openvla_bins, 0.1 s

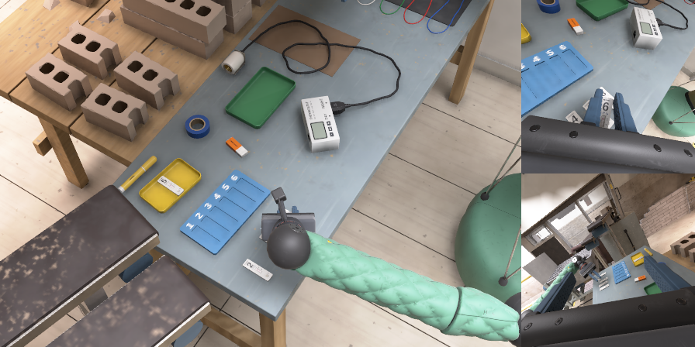R 146 -419 1604, -63 69 -35, -71 -33 61, 110. L 61 86 1566, 2 -27 96, 100 -2 -3, 19. Camera 1424, -3 -55 -83

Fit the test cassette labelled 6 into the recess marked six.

128 128 128 128 128 128 255 121 121 132 127 121 115 0
